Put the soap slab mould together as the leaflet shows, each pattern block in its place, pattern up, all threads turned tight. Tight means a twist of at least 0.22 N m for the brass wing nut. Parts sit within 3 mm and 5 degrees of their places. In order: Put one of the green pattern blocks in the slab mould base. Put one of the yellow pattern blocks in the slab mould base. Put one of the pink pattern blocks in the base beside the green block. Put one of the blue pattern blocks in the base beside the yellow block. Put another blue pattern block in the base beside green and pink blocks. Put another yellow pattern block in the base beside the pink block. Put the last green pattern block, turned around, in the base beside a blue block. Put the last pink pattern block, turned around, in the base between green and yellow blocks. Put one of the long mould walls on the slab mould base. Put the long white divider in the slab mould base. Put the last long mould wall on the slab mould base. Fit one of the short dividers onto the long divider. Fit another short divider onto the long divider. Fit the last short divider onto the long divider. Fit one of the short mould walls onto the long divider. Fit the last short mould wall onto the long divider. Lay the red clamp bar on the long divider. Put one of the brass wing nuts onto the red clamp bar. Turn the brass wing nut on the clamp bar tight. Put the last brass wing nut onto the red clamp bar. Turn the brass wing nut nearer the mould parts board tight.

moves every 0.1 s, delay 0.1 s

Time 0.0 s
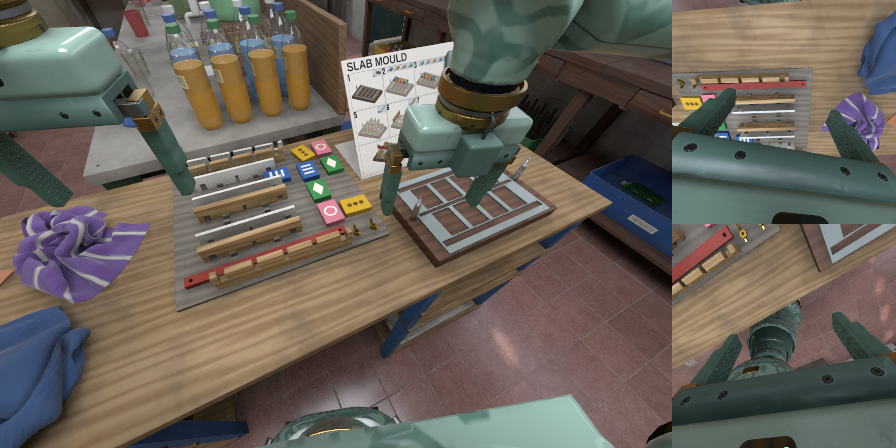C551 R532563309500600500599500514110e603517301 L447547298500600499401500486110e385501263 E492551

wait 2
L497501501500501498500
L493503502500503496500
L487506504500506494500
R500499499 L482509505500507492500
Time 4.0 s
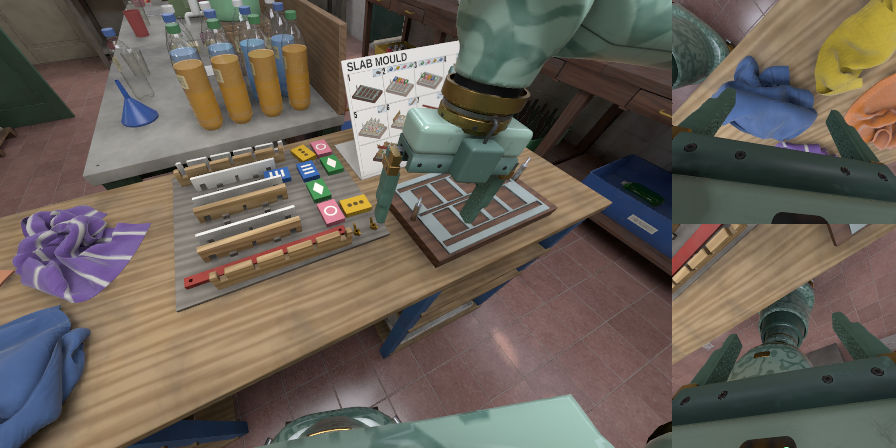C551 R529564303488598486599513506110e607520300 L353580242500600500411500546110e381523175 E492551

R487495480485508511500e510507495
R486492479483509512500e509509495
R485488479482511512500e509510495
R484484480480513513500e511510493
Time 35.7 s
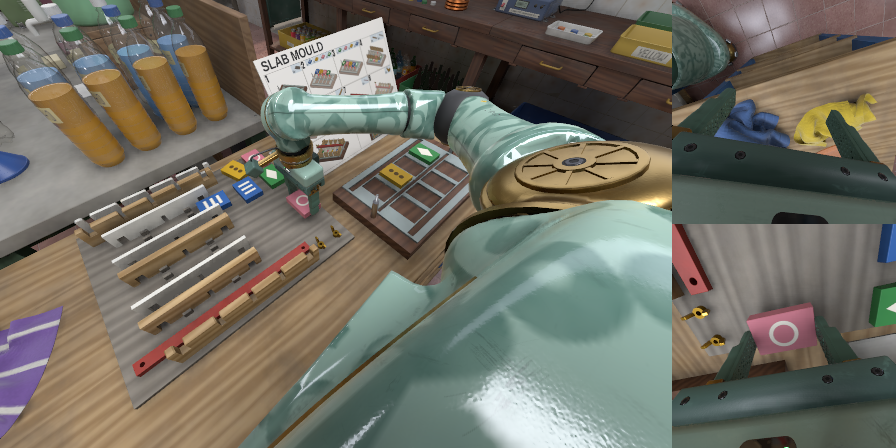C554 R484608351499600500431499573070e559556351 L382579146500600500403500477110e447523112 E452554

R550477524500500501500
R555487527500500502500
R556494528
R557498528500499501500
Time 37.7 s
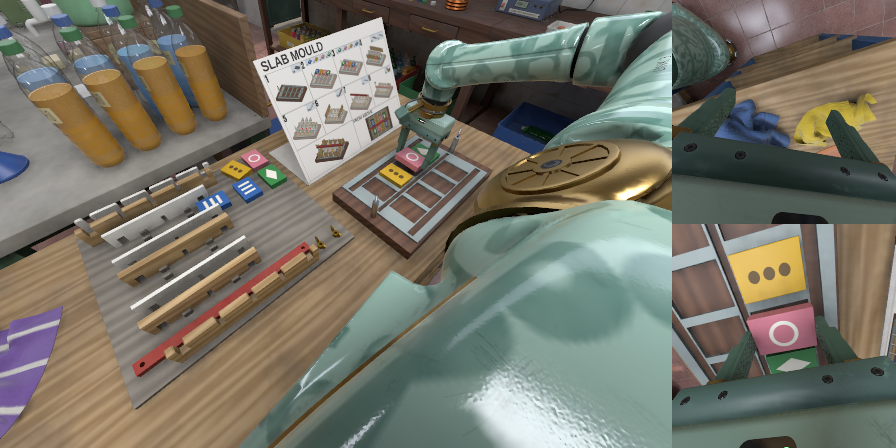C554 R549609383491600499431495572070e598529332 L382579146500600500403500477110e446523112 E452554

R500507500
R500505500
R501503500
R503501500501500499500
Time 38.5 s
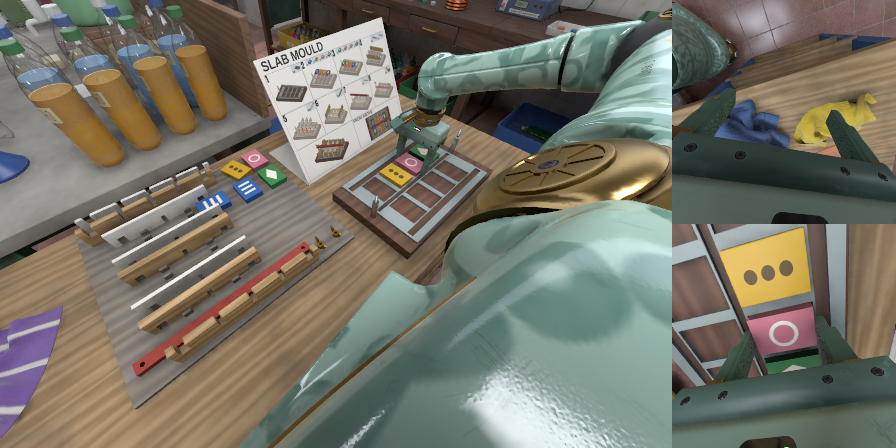C554 R550613383500600501431499572070e596531334 L382579146500600500403500477110e447523112 E452554

hold
R500501500500500500511
hold
hold
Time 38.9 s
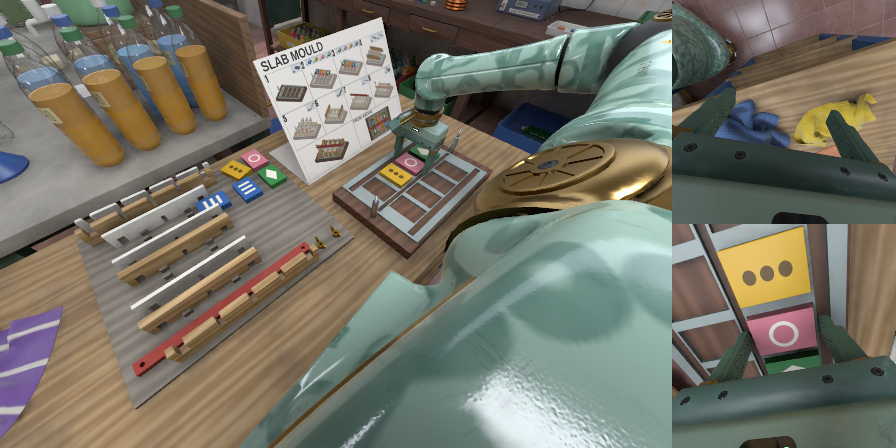C554 R549613383500600500431500572081e596532334 L382579146500600500403500477110e446523112 E452554

hold
hold
R497488498
R491477495
R478471489
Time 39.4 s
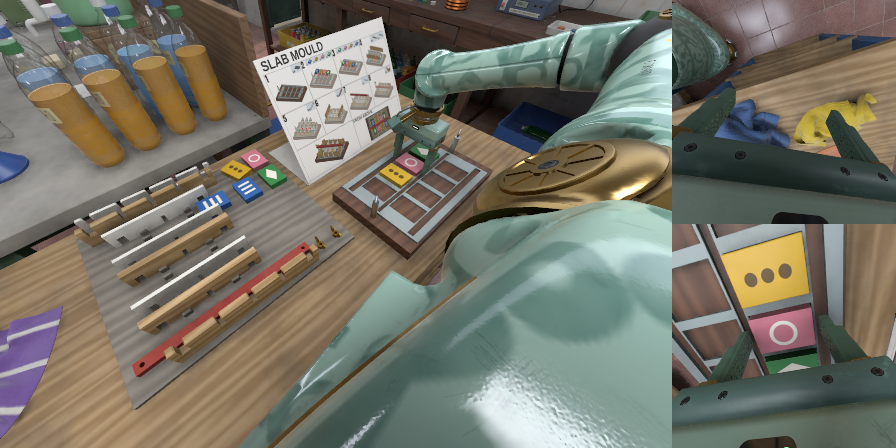C554 R548609382500600501431499572081e596530333 L382579146500600500403500477110e446523112 E452554

R465471483500500500503
R452478478
R443485476499501500500
R439493477
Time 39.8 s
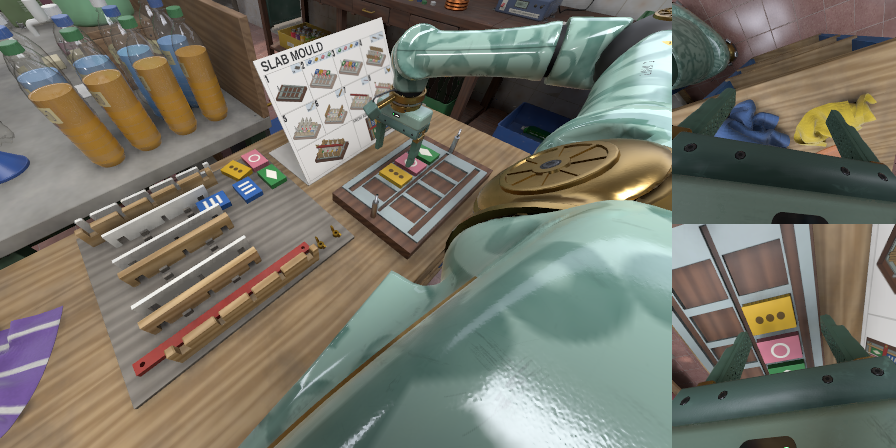C554 R529599373500600501431500572084e591535338 L382579146500600500403500477110e446523112 E452554

R437498479
R436500480e453533525
R435500483500501501500
R435500486
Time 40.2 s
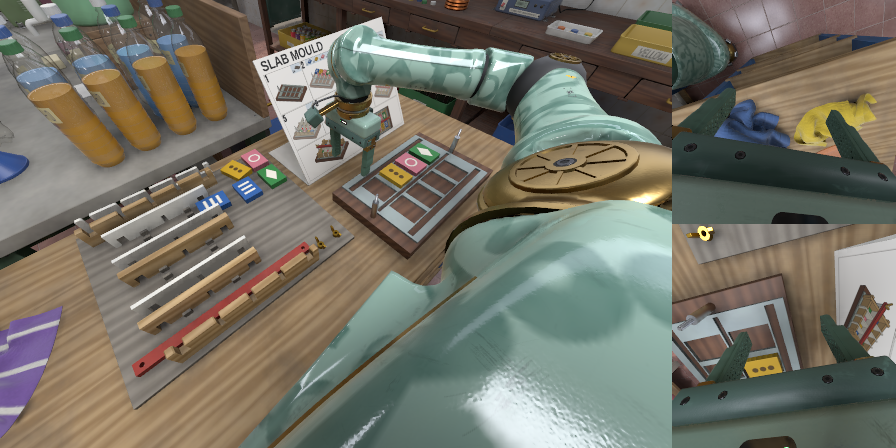C554 R501598365500600500431500573084e572550349 L382579146500600500403500477110e447523112 E452554

R435501487
R435500490
R435501493
R435503496500501500500
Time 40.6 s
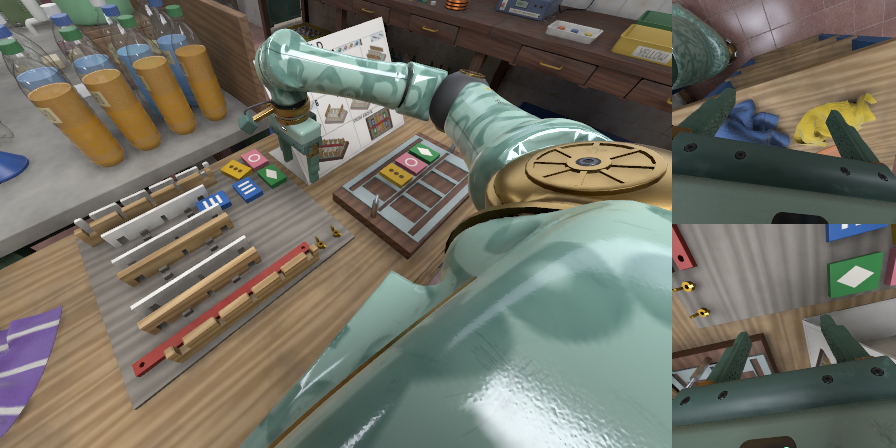C554 R473598360500600500432500573084e544556353 L382579146500600500403500477110e447523112 E452554

R436506498
R440511501
R447518502
R461522502
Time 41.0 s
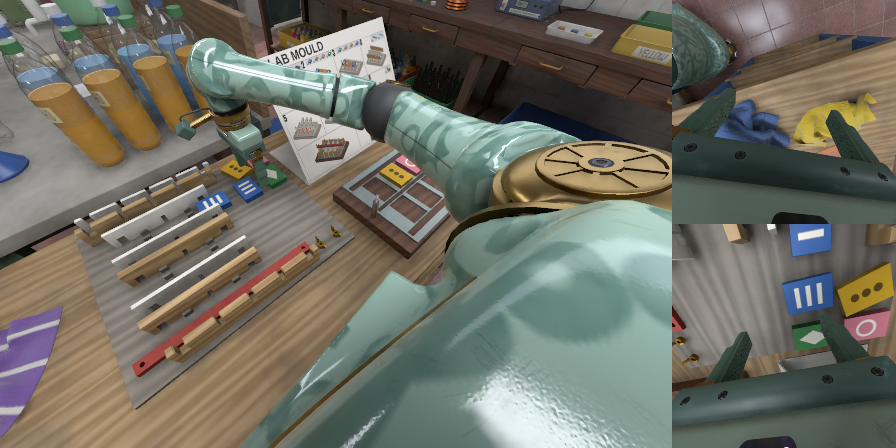C554 R447602360501600500432501573084e517558348 L382579146500600500403500477110e447523112 E452554

R475522502
R488518503
R496512503
R500508502
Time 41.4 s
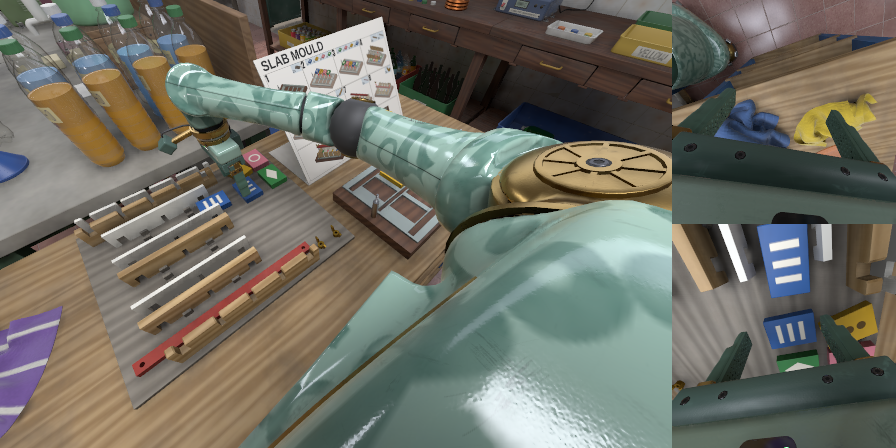C554 R439609361500600500432500574084e509561344 L382579146500600500403500477110e447523112 E452554

R501505500
hold
hold
hold
hold
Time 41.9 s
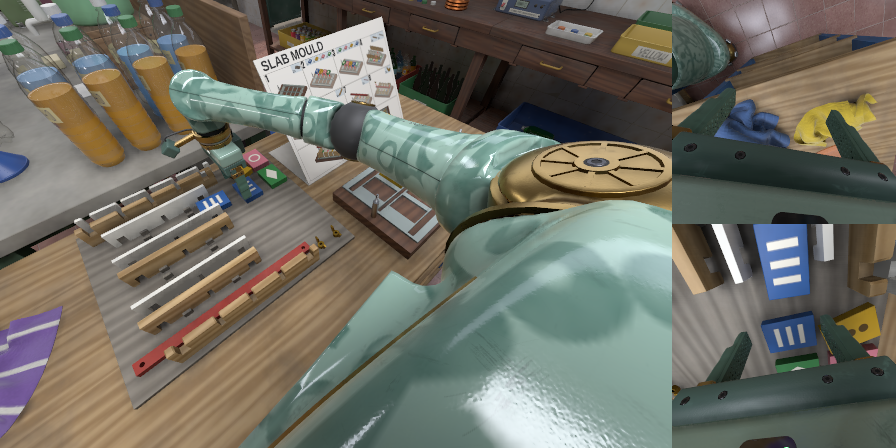C554 R439610361500600500432500574084e509562344 L382579146500600500403500477110e447523112 E452554

R500507502
R500514504
R500517503499500499500
R500515501
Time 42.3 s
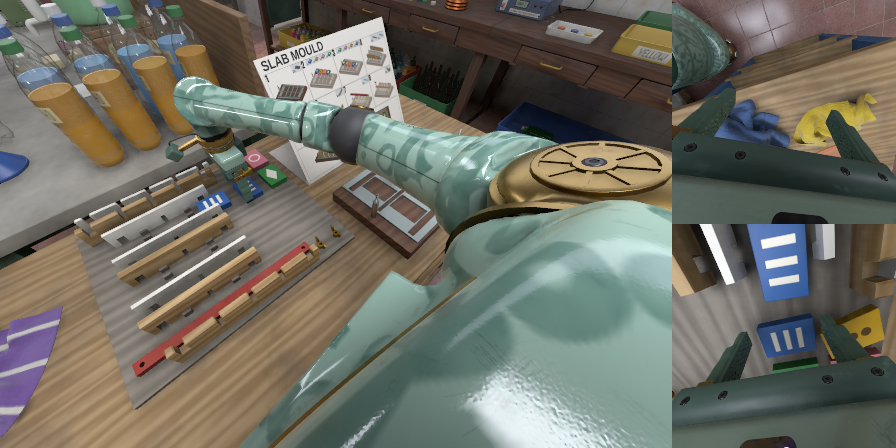C554 R439615362500600500432501574084e508564342 L382579146500600500403500477110e447523112 E452554

R500508500
R501502499
hold
R500500500500500501474
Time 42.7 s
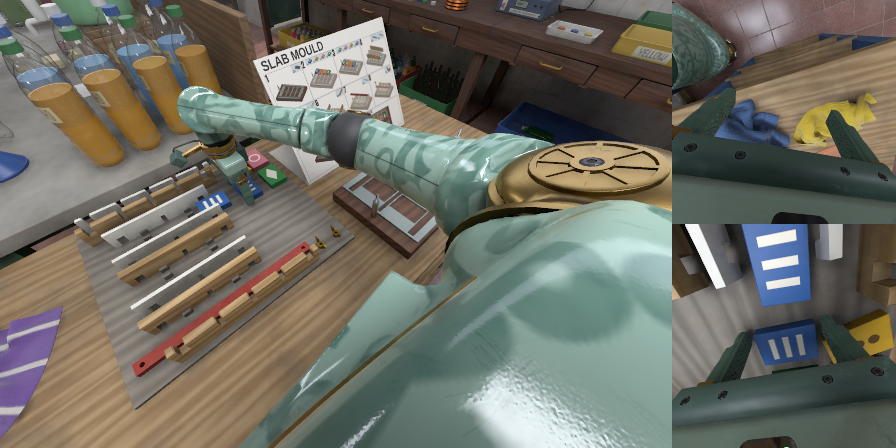C554 R439618362501600499432501574084e508565342 L382579146500600500403500477110e447523112 E452554

hold
hold
R501499500
hold
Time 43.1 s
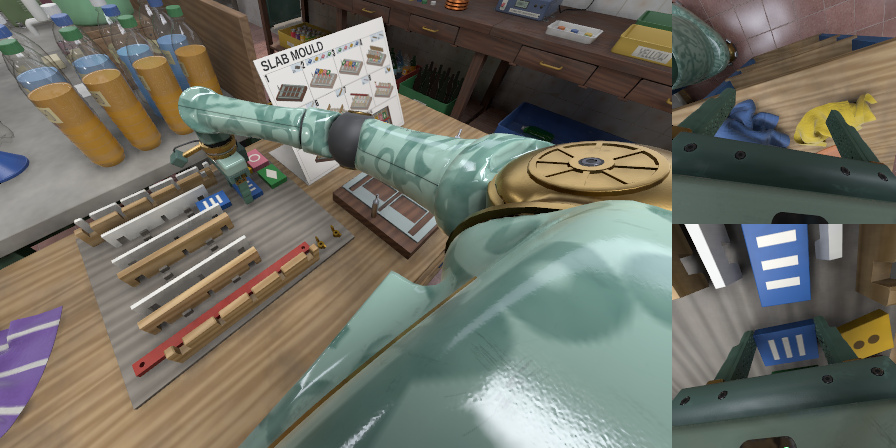C554 R439618362500600499432500574070e509565342 L382579146500600500403500477110e447523112 E452554

hold
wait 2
R502489500
R505478500
R513467499
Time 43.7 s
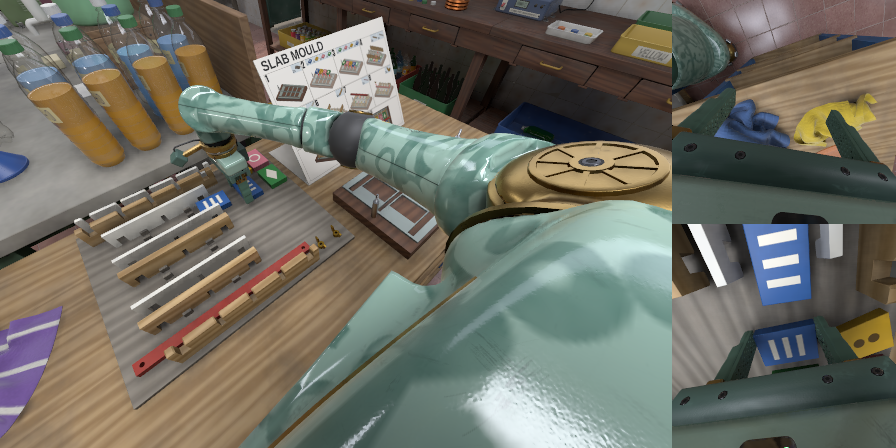C554 R440615362500600500432500574070e510563343 L382579146500600500403500477110e447523112 E452554

R523462498500500500500
R537462499500500501500
R549469498499500501500
R557479497499500501500
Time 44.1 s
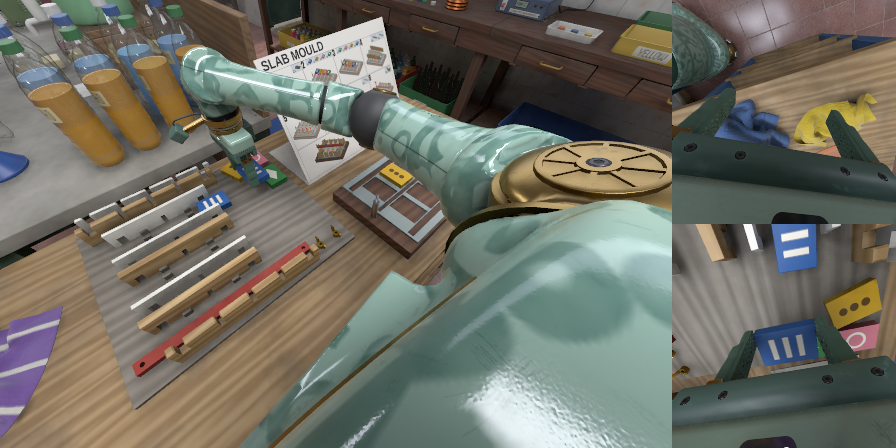C554 R452600362498600501432498574070e527557351 L382579146500600500403500477110e447523112 E452554

R560489496499500501500
R562495496499499501500
R563498497499499501500
R563499497499500501500
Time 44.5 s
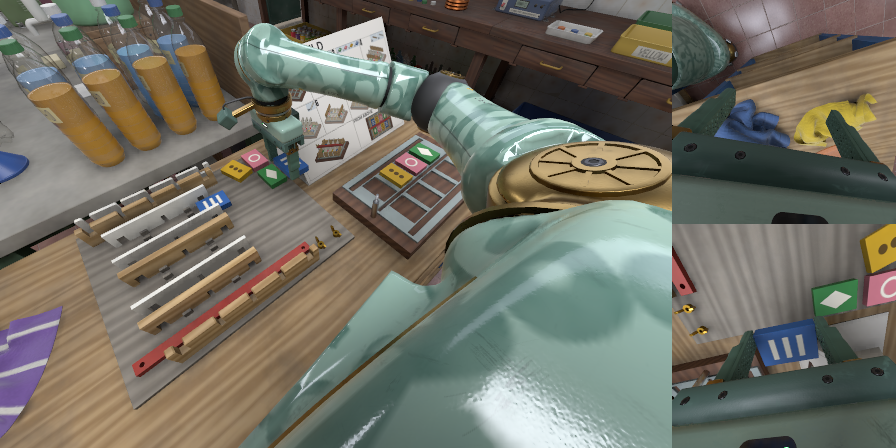C554 R477595360495600500432497573070e554554353 L382579146500600500403500477110e447523112 E452554

R563500496499500501500
R563502496499499501500
R562505497499499501500
R556509497499499501500
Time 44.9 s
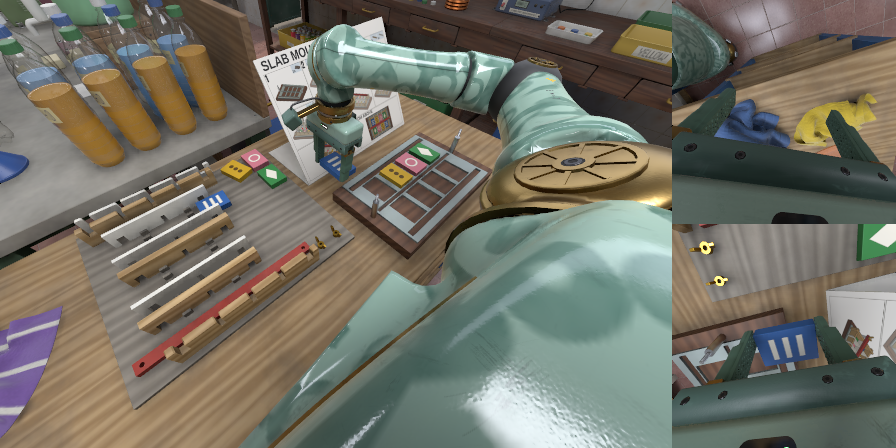C554 R504596358493600499431496573070e582544344 L382579146500600500403500477110e447523112 E452554

R547513498500499501500
R533517498500500501500
R519518499
R508514500
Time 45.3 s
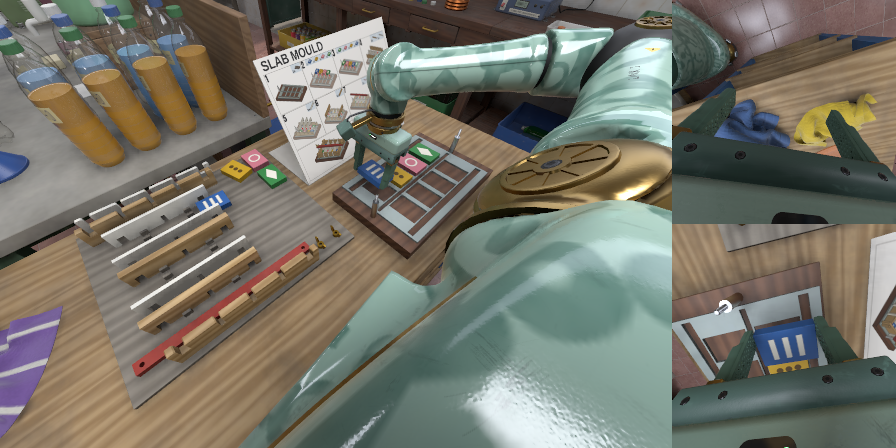C554 R521603357491600499431495572070e594533336 L382579146500600500403500477110e446523112 E452554

R503509500
R501505500
R500503500
R500501500
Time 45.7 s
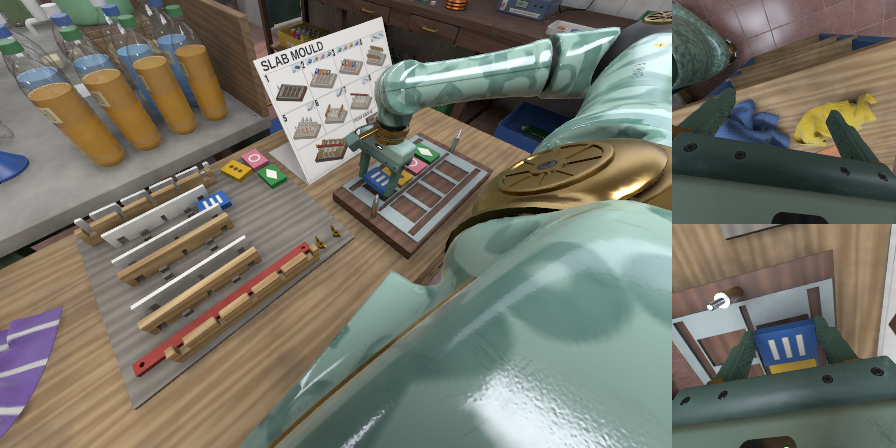C554 R523607357491600499431495573070e594533336 L382579146500600500403500477110e447523112 E452554

hold
hold
R501505500500499501500
R502510500
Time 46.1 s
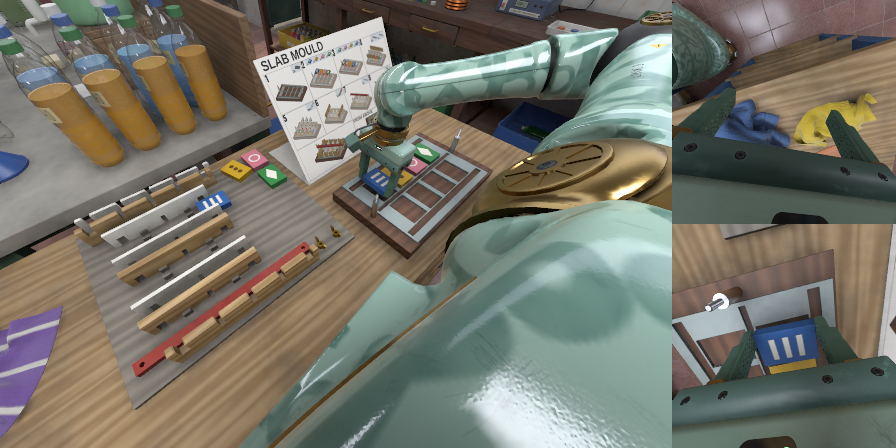C554 R523608358491600499431495572070e594533336 L382579146500600500403500477110e447523112 E452554

R502509500
R501505500
R501502500
R502502499500500499500
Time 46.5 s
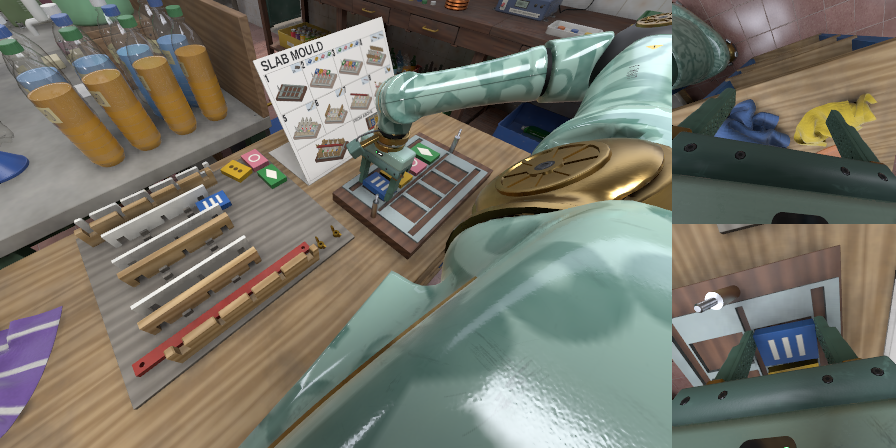C554 R523611358491600499431495572070e594534336 L382579146500600500403500477110e447523112 E452554

R502504499501500495500
R500506500502500492500
R499505500501500494500
hold
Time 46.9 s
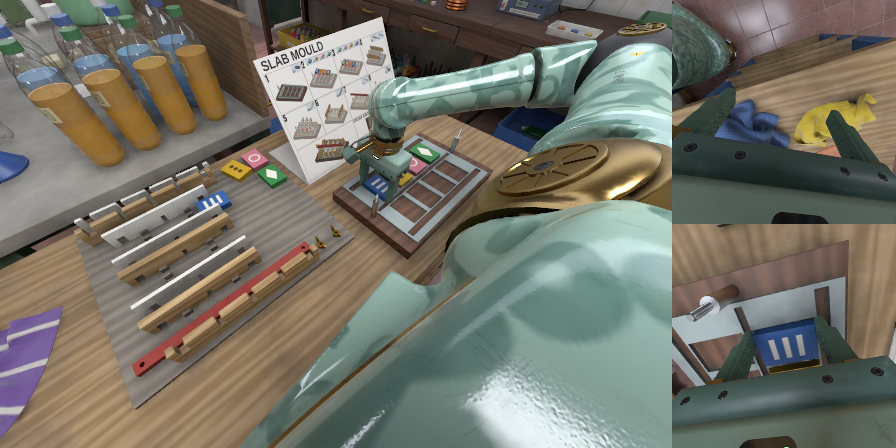C554 R524613358500600500430500572070e591538339 L382579146500600500403500477110e447523112 E452554

hold
R500501500500500501511
hold
R500500500
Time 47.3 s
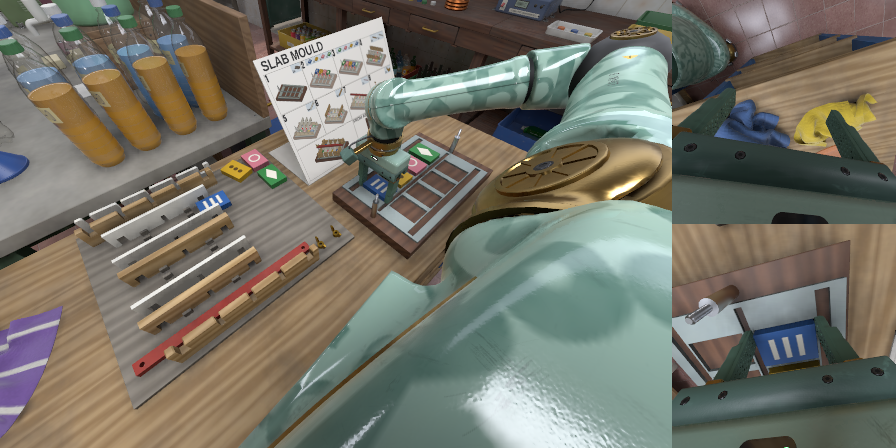C554 R524613358499600500430500572081e591538339 L382579146500600500403500477110e447523112 E452554

hold
hold
hold
R500489500
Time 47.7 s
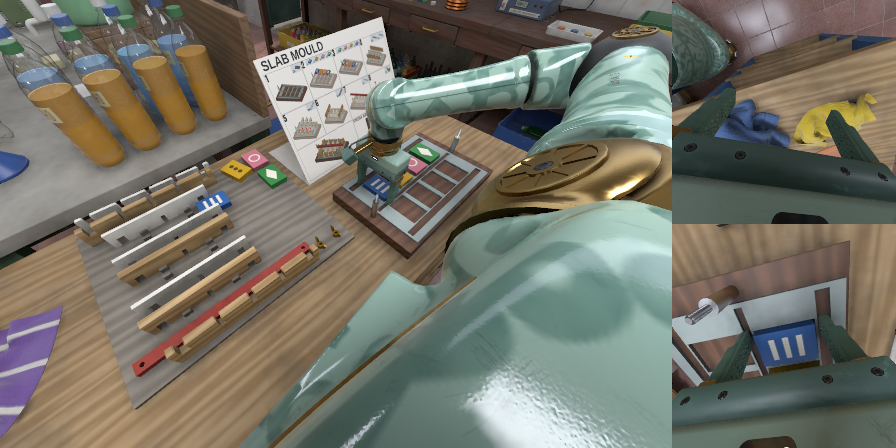C554 R524613358499600500430499572081e591537339 L382579146500600500403500477110e447523112 E452554

R500476500
R499464500
R499458500500500500482
R497462500
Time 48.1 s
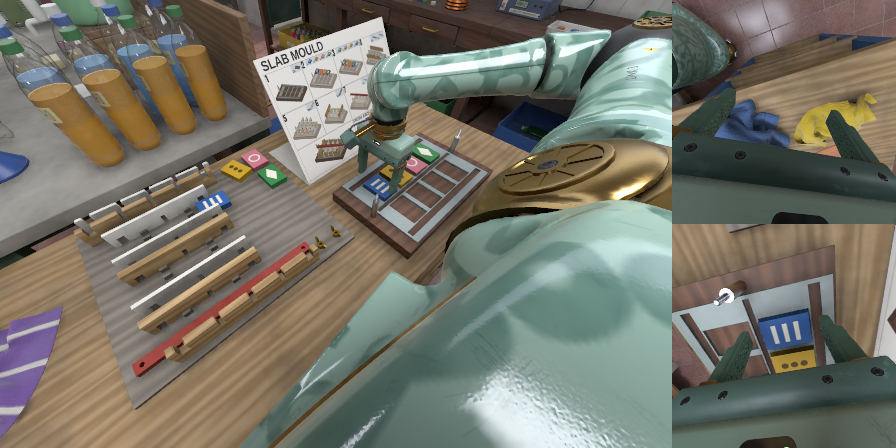C554 R523599358499600500430499572067e593534337 L382579146500600500403500477110e447523112 E452554

R492471500
R477481499500501500500
R463487500500502499500
R449492500499502499500
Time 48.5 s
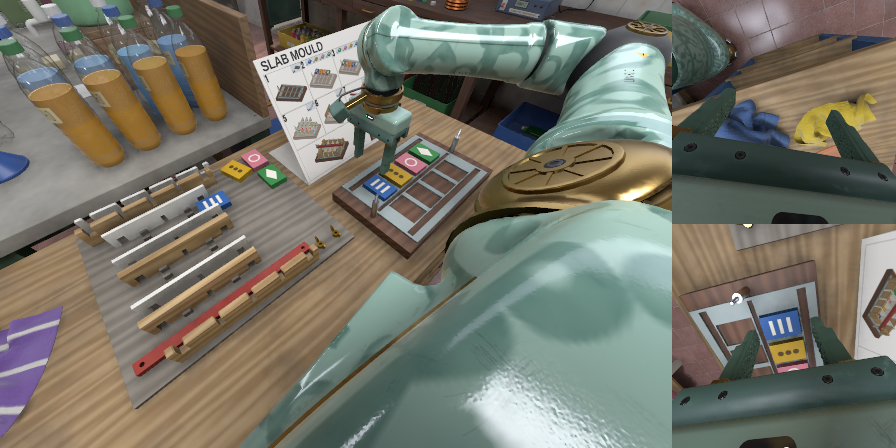C554 R514589358499600500431499573063e585541343 L382579146500600500403500477110e446523112 E452554

R439495499499502500500
R435498499500502500500
R435500500501502500500
R435501499501502500500
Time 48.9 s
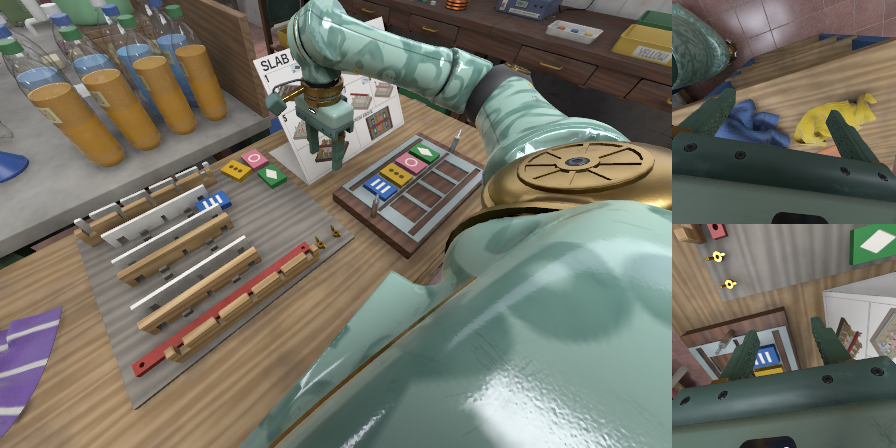C554 R488588358500600499433500574063e557553352 L382579146500600500403500477110e447523112 E452554

R435501499501502500500
R436501499501502500500
R436502500
R436506500500502500500
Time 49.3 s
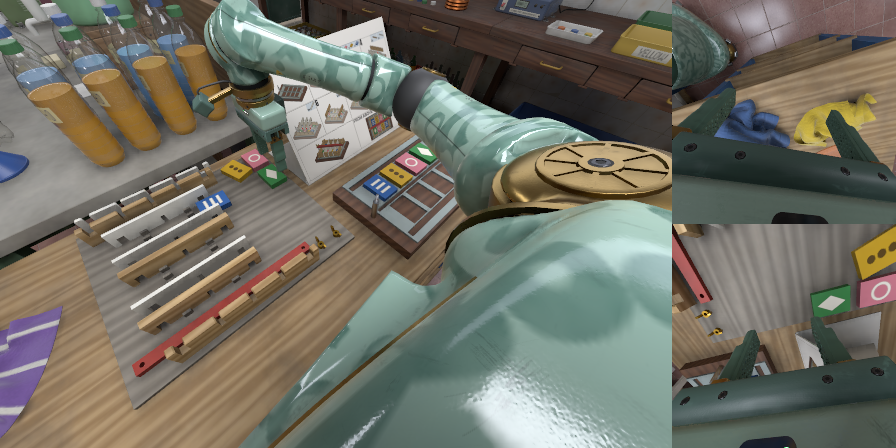C554 R459588357501600500435501576063e528554352 L382579146500600500403500477110e447523112 E452554

R438511500
R444519500501502501500
R453526500
R469529500501501501500
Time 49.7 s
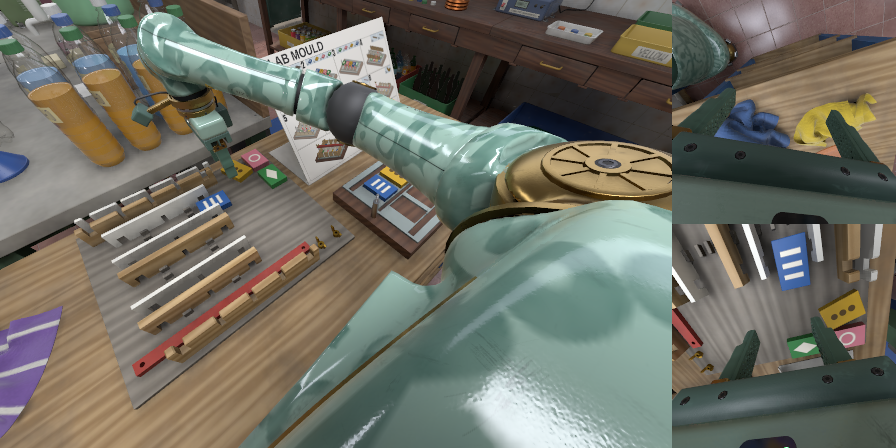C554 R435595357501600499437501578063e503557342 L382579146500600500403500477110e447523112 E452554

R482527500
R492520501
R498513502
R500508501
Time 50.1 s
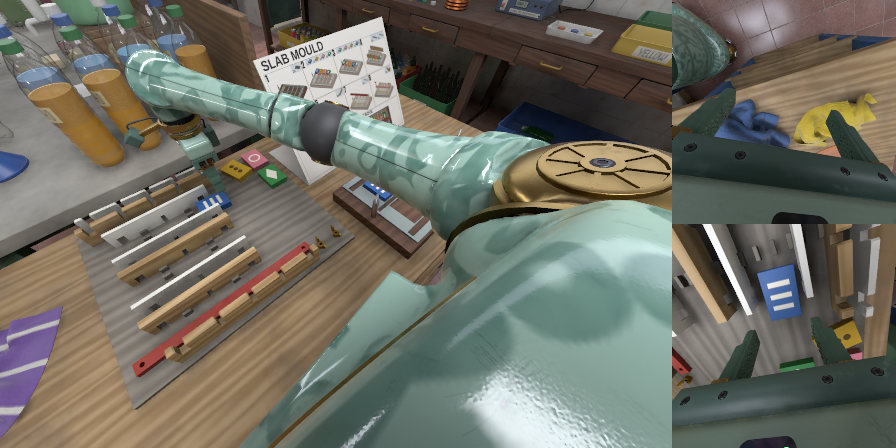C554 R429603357501600500438501578063e498560338 L382579146500600500403500477110e447523112 E452554

R501504501
hold
hold
R500500500
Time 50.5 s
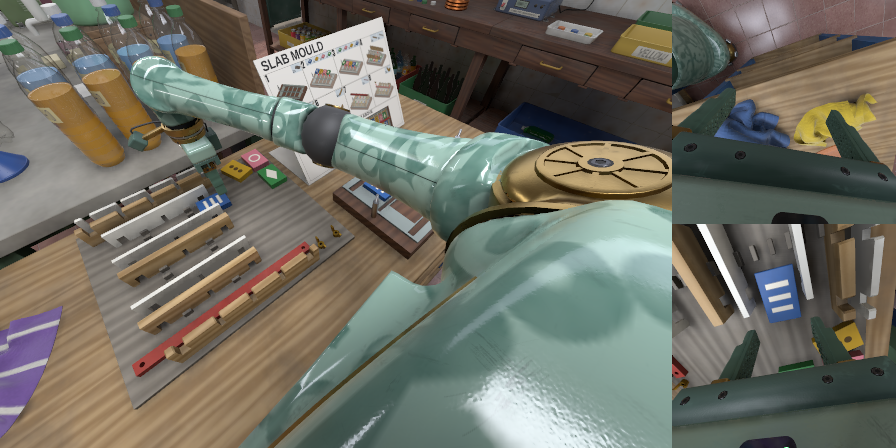C554 R429604357500600500438500578063e498561338 L382579146500600500403500477110e447523112 E452554

hold
R500501500
R501507500500501500500
R501515500
R501522500
